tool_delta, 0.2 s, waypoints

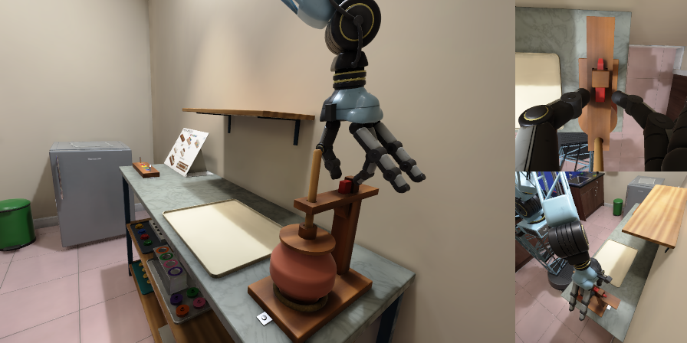R 204 103 491, 17 98 9, 59 -3 -81, 31, tips 0 -28 176, 30 123 158, 0 26 178, -30 123 159. Camera 377, 2 23 97, 100 -7 0

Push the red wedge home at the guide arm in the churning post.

R491502416501517500528t500485500i500500500m500514500r500501499
